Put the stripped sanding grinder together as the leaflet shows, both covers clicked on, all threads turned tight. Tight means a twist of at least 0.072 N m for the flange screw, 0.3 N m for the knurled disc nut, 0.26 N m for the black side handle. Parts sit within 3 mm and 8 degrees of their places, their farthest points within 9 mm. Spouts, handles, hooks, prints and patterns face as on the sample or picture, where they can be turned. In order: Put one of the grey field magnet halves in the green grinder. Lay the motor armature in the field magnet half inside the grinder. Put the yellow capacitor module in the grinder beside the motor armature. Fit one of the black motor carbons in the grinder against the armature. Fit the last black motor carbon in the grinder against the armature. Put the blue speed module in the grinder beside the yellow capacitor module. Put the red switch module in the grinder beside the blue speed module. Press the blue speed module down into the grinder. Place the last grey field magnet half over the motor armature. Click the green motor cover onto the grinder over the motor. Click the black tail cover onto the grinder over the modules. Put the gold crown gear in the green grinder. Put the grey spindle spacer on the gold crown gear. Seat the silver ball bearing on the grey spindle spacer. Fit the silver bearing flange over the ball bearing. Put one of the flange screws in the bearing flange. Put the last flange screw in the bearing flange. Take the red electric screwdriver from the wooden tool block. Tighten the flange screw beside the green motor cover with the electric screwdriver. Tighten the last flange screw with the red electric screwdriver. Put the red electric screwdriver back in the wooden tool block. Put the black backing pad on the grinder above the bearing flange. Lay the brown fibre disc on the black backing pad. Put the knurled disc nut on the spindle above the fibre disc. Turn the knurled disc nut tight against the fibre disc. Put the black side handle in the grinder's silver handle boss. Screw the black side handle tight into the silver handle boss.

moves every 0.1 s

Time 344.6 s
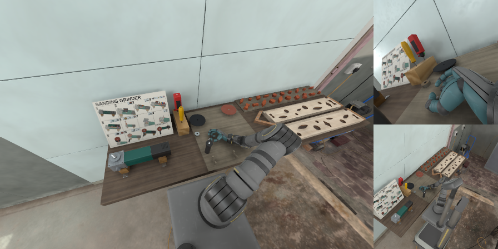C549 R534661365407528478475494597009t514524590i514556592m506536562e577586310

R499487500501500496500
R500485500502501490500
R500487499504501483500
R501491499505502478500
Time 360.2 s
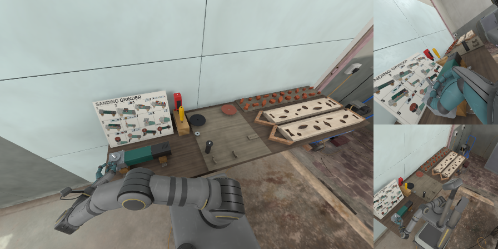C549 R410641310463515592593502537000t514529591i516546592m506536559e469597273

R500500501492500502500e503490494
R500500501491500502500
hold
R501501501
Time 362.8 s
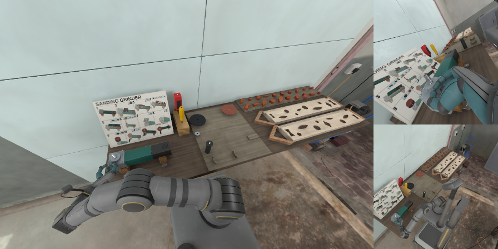C549 R410643310463522590593507537000t515529591i516546592m506536559e469595272

R501503501
R501503501
Rt500502500i500499500
hold
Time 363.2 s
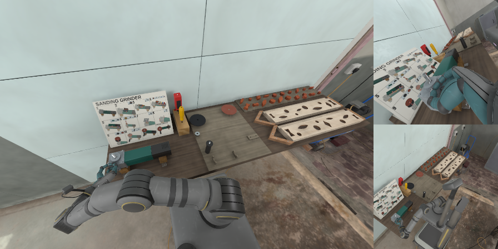C549 R410644310463522590593507537000t515530590i516545591m506536559e469595272

Rt500505500i500497500m499500503
R500500501t500501500i500499500m499500502
Rm500500501
Rt500501499i500498499m500501499
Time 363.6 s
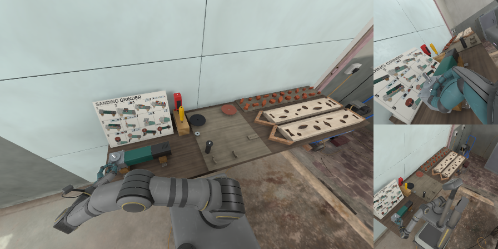C549 R410644310463522590593507537000t515532590i516544591m505536561e469595272

Rm500501498
R501499500m500500499
R502497499t500499500i500501500
R503494497t500498500i499505500m500500502
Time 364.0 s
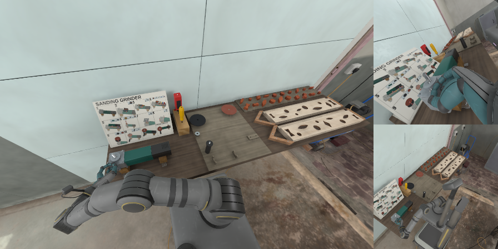C549 R410644310463522590593507537000t515532590i516544591m505536560e469595272

R504489494t500497501i499506501
R505484492m500500502
R505482491t500498500
R505484492t500499500m500500501
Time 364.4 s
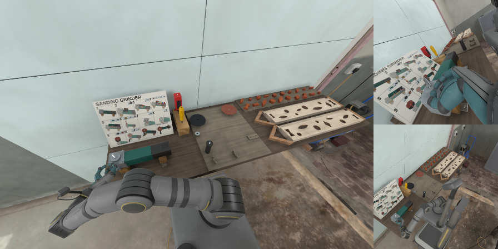C549 R411640308463522590593507537001t514529591i515549592m505536562e470592271

R503489494i500501500e503492494
R502494497
hold
hold
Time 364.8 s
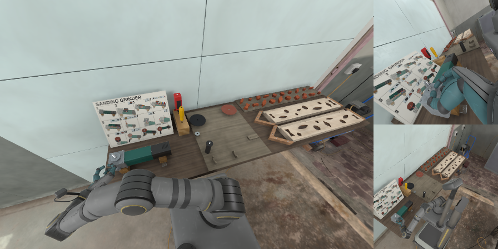C549 R412638306463522590593507537002t514529591i515550592m505537562e471590270

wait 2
Rt500499502i499502503m500500502
Rt500492508i499512510m499500511
Rt500478513i498525513m498513530
Rt501466511i502533509m497540539
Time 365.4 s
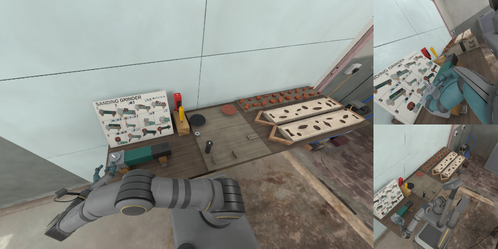C549 R410634309463522591593507536026t514516601i513568604m504540583e469586272

Rt500471506i503525503m499550530
Rt498481500i504514498m500536513
Rt498491498i503505498m501520501
Rm500509500
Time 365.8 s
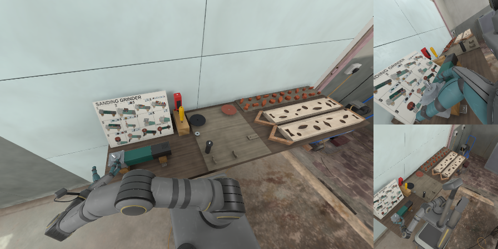C549 R410634309463522591593507536081t513491604i517586605m504585605e469586272

Rm500506500
hold
Ri500504499
hold
hold
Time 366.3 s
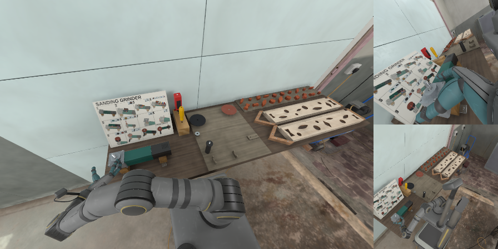C549 R410634309463522591593507536081t513490603i518587605m503589605e469586272

hold
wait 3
R501493501498497499500t500511502i500494501m500494500
R502486502496493498500t500517502i500489501m500489500
R502479503493488497500t500516501i500488500m500488500
